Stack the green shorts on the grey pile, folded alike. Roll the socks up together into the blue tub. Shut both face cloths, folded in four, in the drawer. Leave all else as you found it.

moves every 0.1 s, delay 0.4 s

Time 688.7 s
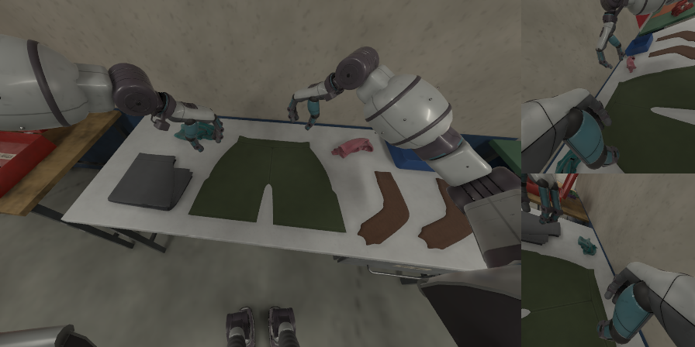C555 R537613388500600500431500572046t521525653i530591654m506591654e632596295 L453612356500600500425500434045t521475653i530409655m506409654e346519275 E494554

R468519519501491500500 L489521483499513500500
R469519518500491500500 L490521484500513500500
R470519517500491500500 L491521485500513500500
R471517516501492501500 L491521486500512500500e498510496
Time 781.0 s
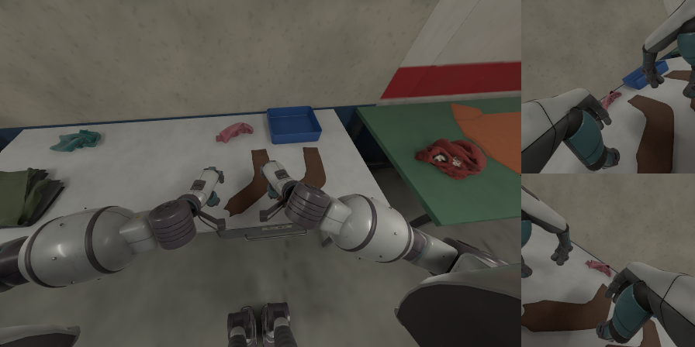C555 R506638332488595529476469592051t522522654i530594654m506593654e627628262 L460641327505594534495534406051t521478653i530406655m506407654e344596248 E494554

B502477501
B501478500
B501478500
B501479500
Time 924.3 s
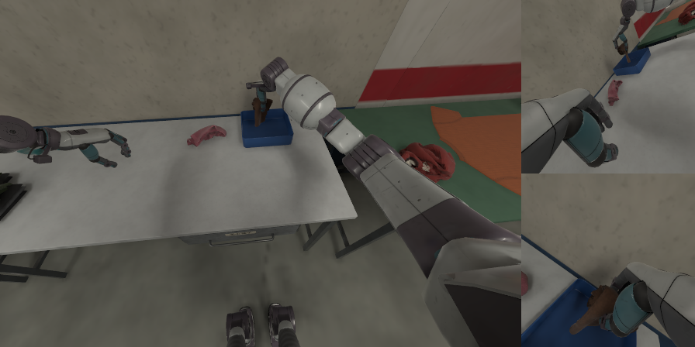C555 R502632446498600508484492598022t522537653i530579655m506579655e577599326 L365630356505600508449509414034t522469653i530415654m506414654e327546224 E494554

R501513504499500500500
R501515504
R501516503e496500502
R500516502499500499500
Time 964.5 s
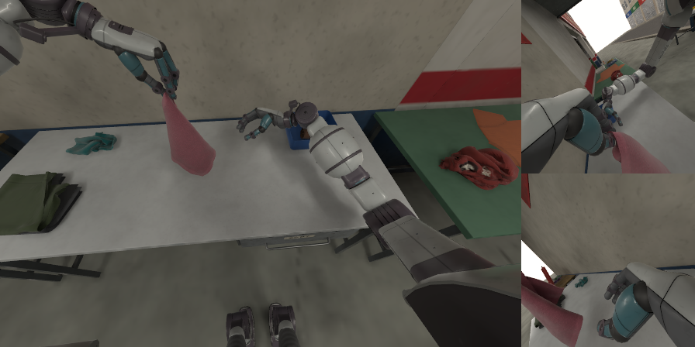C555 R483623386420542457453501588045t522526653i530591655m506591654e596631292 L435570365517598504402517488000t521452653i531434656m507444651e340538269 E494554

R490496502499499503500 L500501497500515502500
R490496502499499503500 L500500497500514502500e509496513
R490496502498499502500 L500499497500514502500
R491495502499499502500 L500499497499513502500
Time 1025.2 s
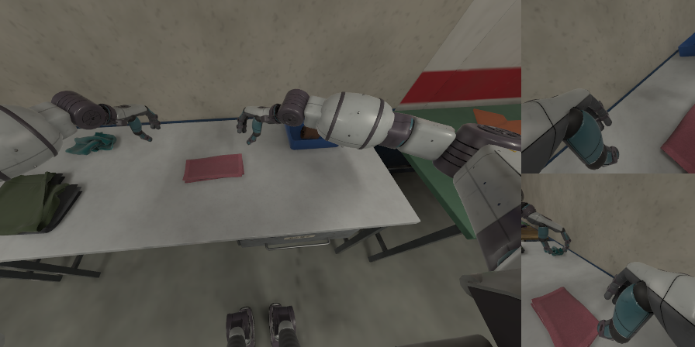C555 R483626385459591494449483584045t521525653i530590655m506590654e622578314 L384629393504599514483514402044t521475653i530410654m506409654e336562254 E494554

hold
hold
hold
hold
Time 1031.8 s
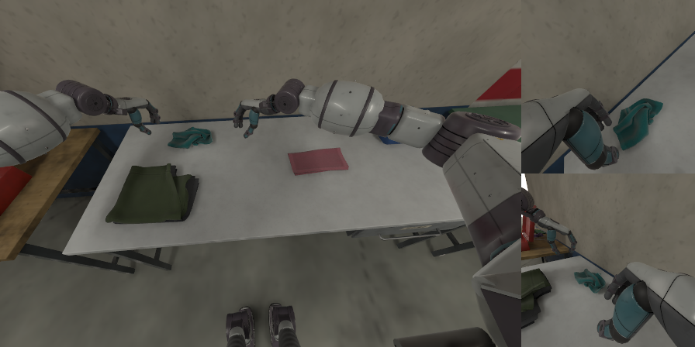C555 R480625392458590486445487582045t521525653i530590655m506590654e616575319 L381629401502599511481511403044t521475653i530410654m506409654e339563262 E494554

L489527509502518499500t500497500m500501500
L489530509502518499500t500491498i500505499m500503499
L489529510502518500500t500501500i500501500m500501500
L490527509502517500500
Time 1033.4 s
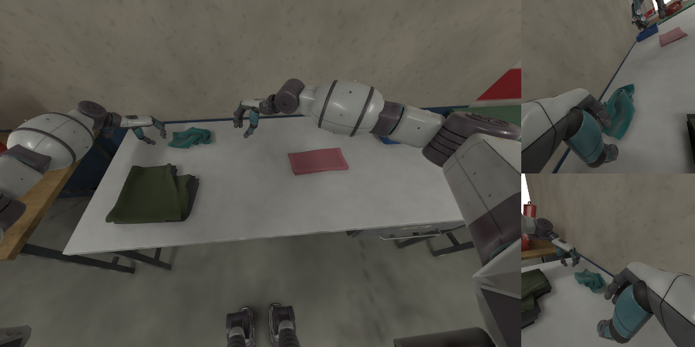C555 R480625392458590486445487582045t521525653i530590655m506590654e616575319 L371656410513598512429517432035t521470653i530414654m506414654e356583280 E494554

hold
L504502503499501501500t500499500i500501500m500501500
L507505507498501502500t500498500e507496512
L510508510497501503500t501492498i500505499m500502499
L510510511496502504500t500501500i500499500m500499500
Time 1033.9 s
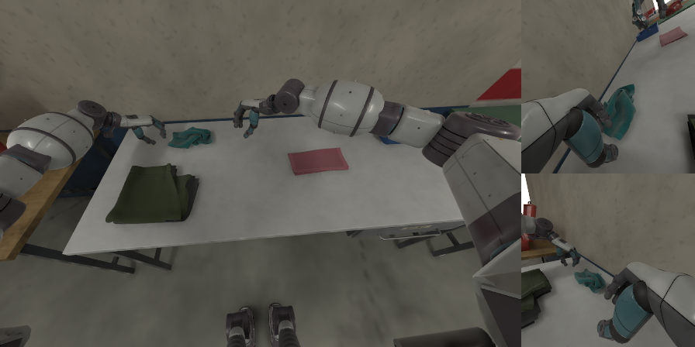C555 R480625392458590486445487582045t521525653i530590655m506590654e616575319 L371656410513598512429517432036t521470653i530414654m506414654e356583280 E494554

L511514510496502505500t500495500i500503500m500502500
L509516508496502506500t499503501i500499501m500500501
L506517505496501505500t500498500i500501500m500501500
L503516503t500503500i500498500
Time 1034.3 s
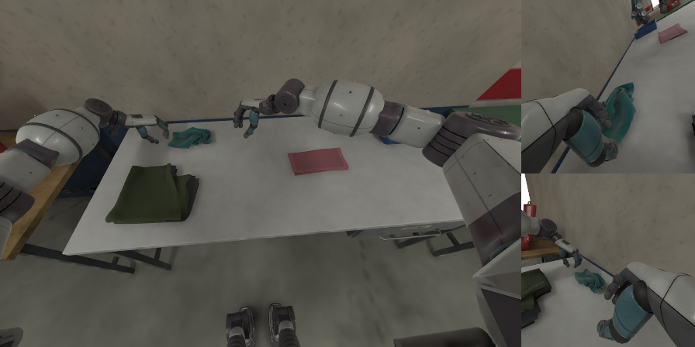C555 R480625392458590486445487582045t521525653i530590655m506590654e616575319 L373658413510599509428514432031t522468653i530416654m506415654e359582285 E494554

L501514502499500502500i500499500
L501512501499500502500
hold
hold
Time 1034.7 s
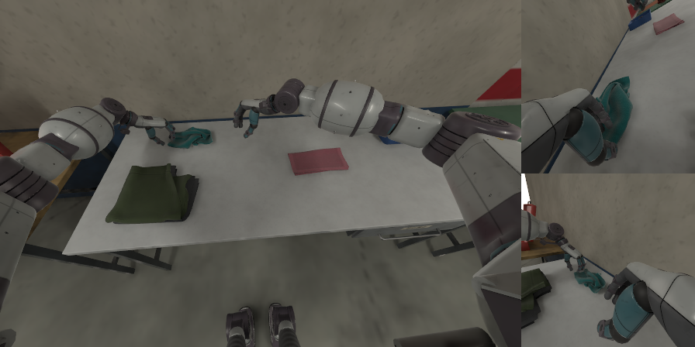C555 R480625392458590486445487582045t521525653i530590655m506590654e616575319 L377665416503600502425504434029t522466653i530417654m506416654e366583293 E494554

hold
hold
L500501500
hold
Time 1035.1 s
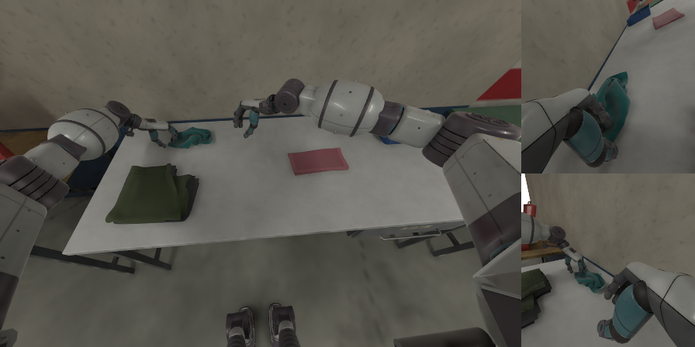C555 R480625392458590486445487582045t521525653i530590655m506590654e616575319 L377669416501600501425502434032t521469653i530416654m506416654e369584295 E494554

L500502500
L500504500
L500506500
L500505500
L499504500
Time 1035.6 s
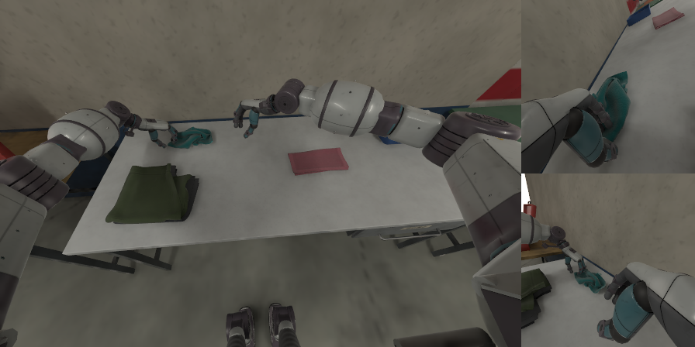C555 R480625392458590486445487582045t521525653i530590655m506590654e616575319 L377669416501600501425502434032t521469653i530416654m506416654e369585295 E494554

L499504500m500499501
hold
Li500499501
Li500498501
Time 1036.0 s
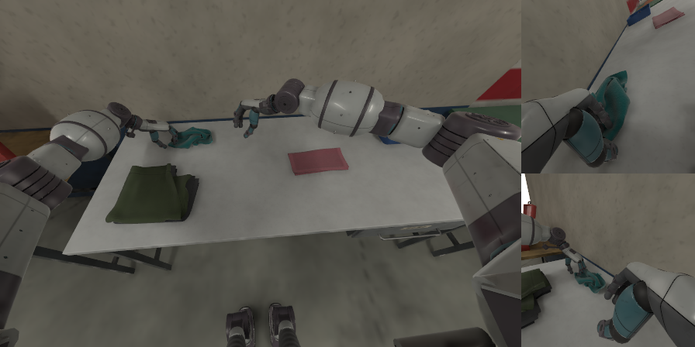C555 R480625392458590486445487582045t521525653i530590655m506590654e616575319 L378671416502600502425502434032t521469653i530417654m506416654e370585295 E494554

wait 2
Lt500498500i500503500m500503500
L500503500t500496500i500505500m500505500
Li500505500
Lt500497500i500505500m500505500
L498503499t500497500i500506500m500505500
Li500506500
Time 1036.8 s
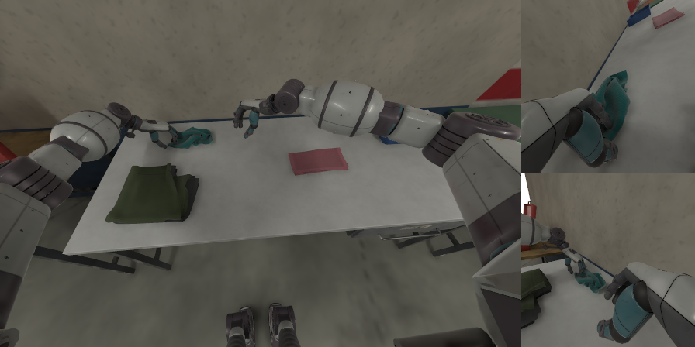C555 R480625392458590486445487582045t521525653i530590655m506590654e616575320 L377671417502600502425503434031t521468653i530417655m506417654e370586296 E494554

Lt500497500i500506499m500505500
Lt500497500i500506499m500504500
Lt500497500i500506500m500504500
Lt500497500m500504500
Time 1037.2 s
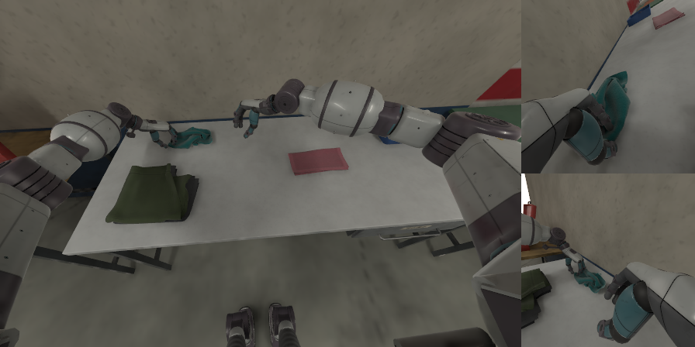C555 R480625392458590486445487582045t521525653i530590655m506590654e616575319 L378670417502600502425503434020t522464653i530423655m506423654e370586295 E494554

Lt499496500i500505500m500504500
Li500506499m500504500
Lt500496500i500506499m500504500
Lt500495500i500506499m500504500
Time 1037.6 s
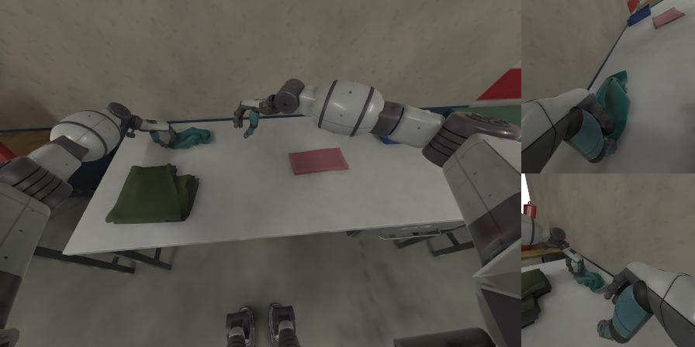C555 R480625392458590486445487582045t521525653i530590655m506590654e616575319 L378671416502600502425503434011t522461653i530430655m506429654e370586295 E494554

Lt500494500i500501500m500505500
Lt500498500m500505500
Lt500491498i500506498m500502499
Lt502476492i499516494m500507496
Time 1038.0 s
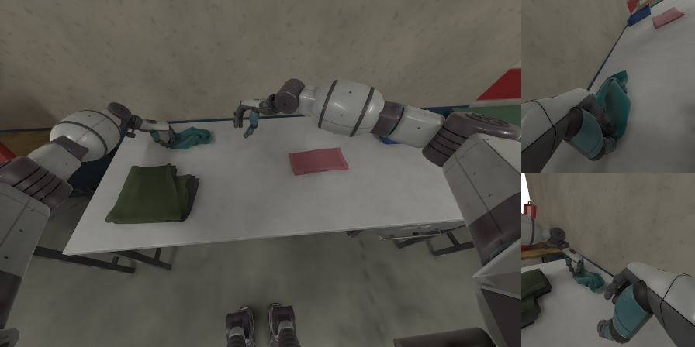C555 R480625392458590486445487582045t521525653i530590655m506590654e616575319 L378670416502600502425502434005t522459653i530434655m506433654e370585295 E494554

Lt504464485i499524490m501511494
Lt504460482i498527487m501512493
hold
Li499527487m501510494
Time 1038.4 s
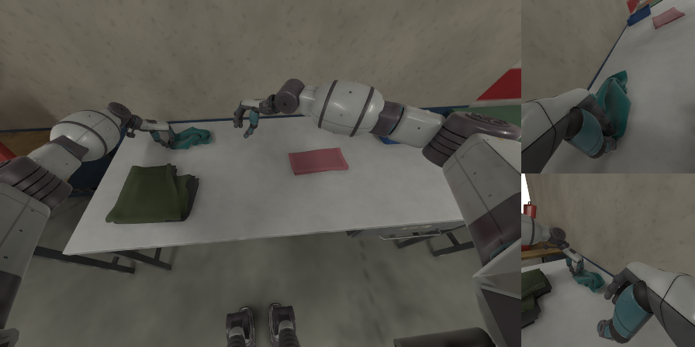C555 R480625392458590486445487582045t521525653i530590655m506590654e616575319 L378670417502600502425502434002t522458654i530435655m506436655e370585295 E494554

hold
Lt503460482
hold
hold
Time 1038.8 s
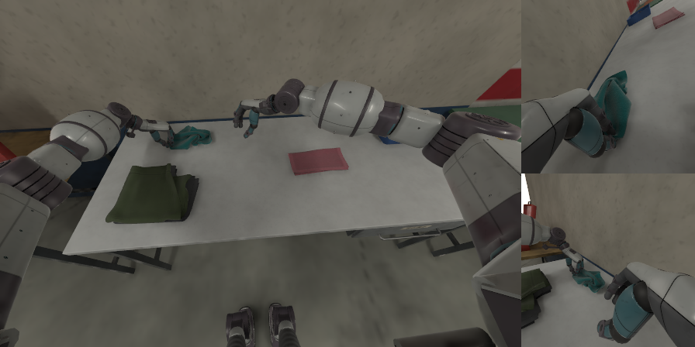C555 R480625392458590486445487582045t521525653i530590655m506590654e616575319 L377670416502600502425502434000t523456654i530436655m505440653e370585295 E494554

Li498528487
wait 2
Lm501509496
Lt504459482
Li499528487
hold
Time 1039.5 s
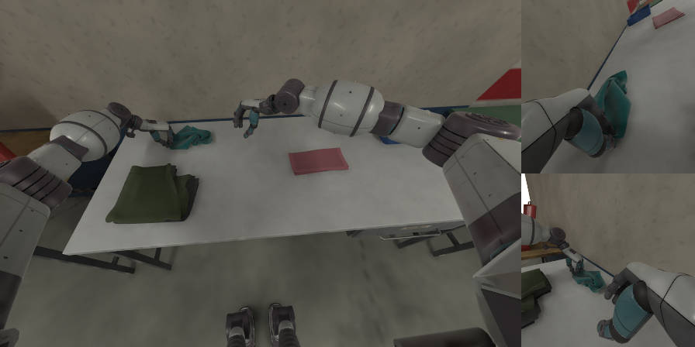C555 R480625392458590486445487582045t521525653i530590655m506590654e616575320 L378670416502600502425502434000t522456654i529436655m505441652e370585295 E494554

Lt504458481m503508496
hold
hold
L500497500
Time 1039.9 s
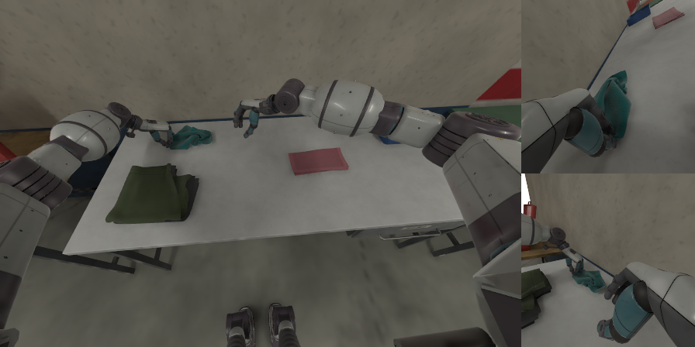C555 R480625392458590486445487582045t521525653i530590655m506590654e616575319 L377670416502600502425502434000t522456654i529437655m504443652e370585295 E494554

L500492499500499500500m499510494
L500486499500498499500
L501481498501497499500
L502477498501497499500
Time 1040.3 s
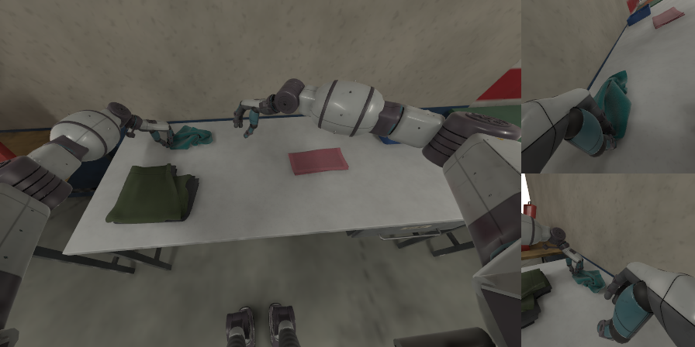C555 R480625392458590486445487582045t521525653i530590655m506590654e616575319 L377670416501600502425502434000t523456654i530437655m508441653e370585295 E494554

L501476497501497499500
L502476498501497499500m502506496
L501479499500498499500
L501483499500498499500e492490495
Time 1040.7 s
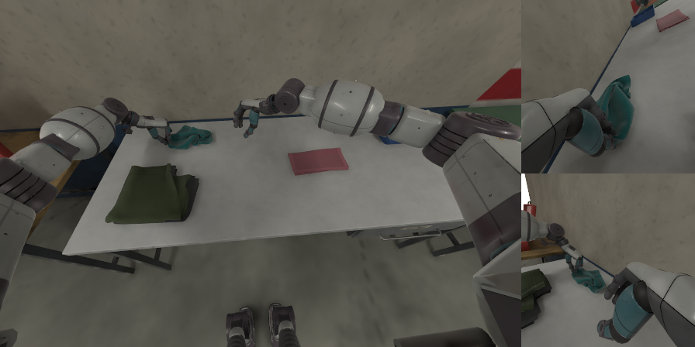C555 R480625392458590486445487582045t521525653i530590655m506590654e616575319 L378664416502600502428503431000t522456654i530437655m505444652e366583292 E494554

L501488499m502507496e493491496
L500493499
hold
hold
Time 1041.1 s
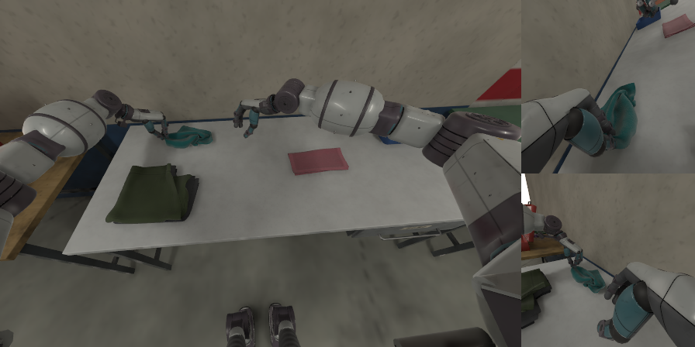C555 R480625392458590486445487582045t521525653i530590655m506590654e616575319 L378654415503600503430504429000t522456654i530437655m505444652e360579288 E494554

hold
hold
hold
R502500500499500501500 L502494500
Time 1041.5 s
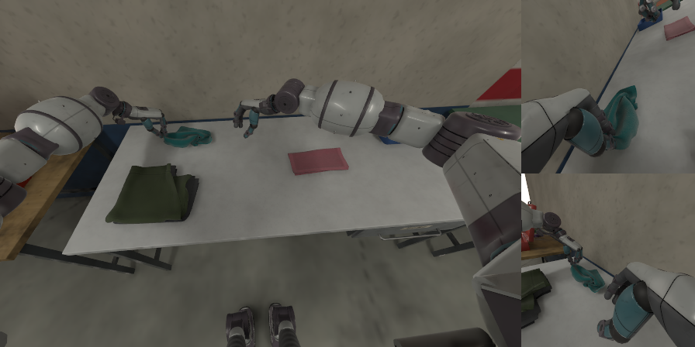C555 R480625392458590486445487582045t521525653i530590655m506590654e616575319 L379651415503600503431505428000t522456654i530437655m505444652e358577287 E494554

R504500500 L504488501500500499500
R506500500499500501500 L505484501
R506501500498500502500 L506484500
R506501500498500502500 L506484500500501499500
R505501500498500502500 L506483499
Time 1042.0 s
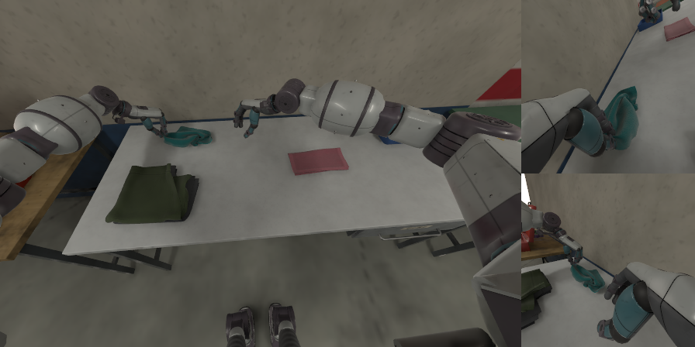C555 R481625392458589486445487582045t521525653i530590655m506590654e617575319 L379650415503600503431505428000t522456654i530437655m505444652e358577286 E494554

R505501501498500502500 L507482499
R506501500498499502500 L507481499500501499500
R507501500498499502500 L508480499
R507501500497500503500 L509479499500501499500e496489500
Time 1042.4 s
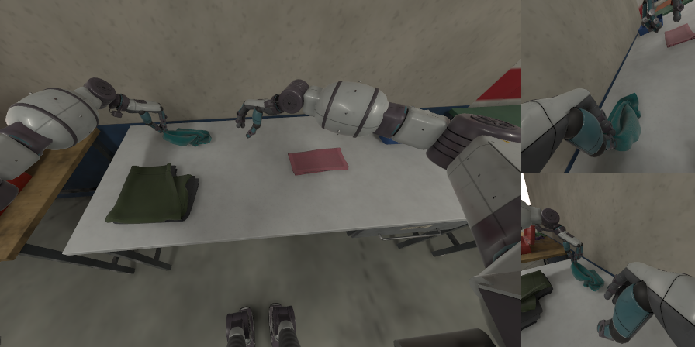C555 R483624392456588484445487583045t521525653i530590655m506590654e618575318 L382642415505600503430506428000t522456654i530437655m505444652e357574286 E494554

R507500501497500503500 L510477499499501498500
R508500501497500503500 L511476498
R508500500497500503500 L512474498500501499500
R508501500497500503500 L513473498500501498500
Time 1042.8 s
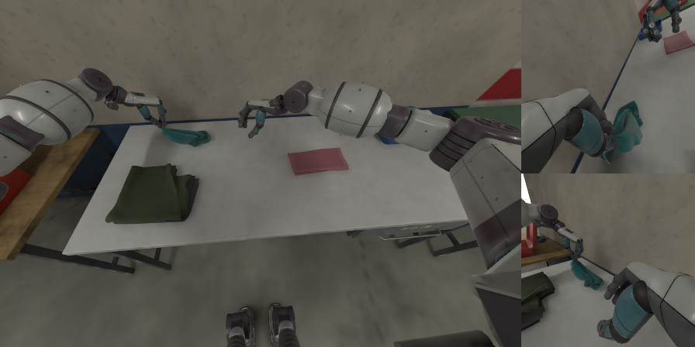C555 R485625391453586481445488583045t521525653i530590655m506590654e620576316 L385634415506600504430506429000t522456654i530437655m505444652e355572285 E494554

R508501500497499503500 L514472497
R509501500497499503500 L515472497500501498500
R509501500496500503500 L516471497e497487500
R509501500496500504500 L517470497500501498500e498486501
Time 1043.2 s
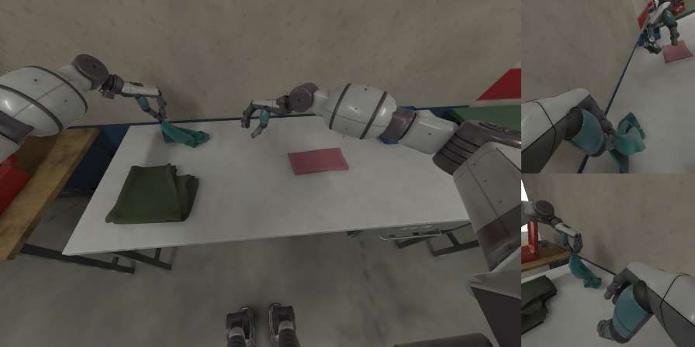C555 R488624391449583477445489583045t521525653i530590655m506590654e622577314 L389625414507600503429507430000t522456654i530437655m505444652e354567285 E494554

R509500500496500504500 L519468496500502498500
R510501500497500504500 L520468494
R509500500497500504500 L521466493500501499500
R509500500496500504500e505503495 L523466493500501498500
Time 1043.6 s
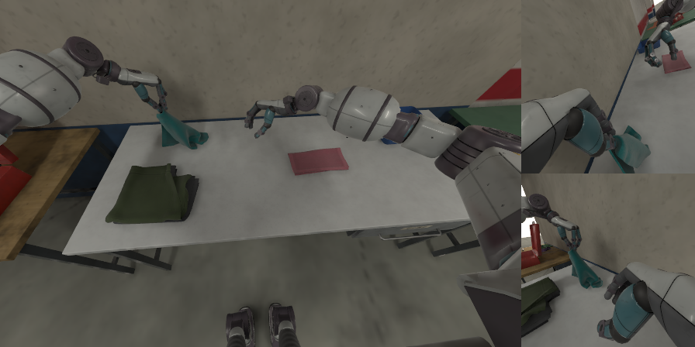C555 R492625391445579472445491583045t521525653i530590655m506590654e624579312 L397611413510599503428509431000t522456654i530437655m505444652e352563284 E494554

R508498500496500504500 L524465492500502498500
R509499500496500504500 L524466491e499486502
R509499500496500504500 L525467490500501498500e499485501
R509498500496500504500 L526469489500501498500
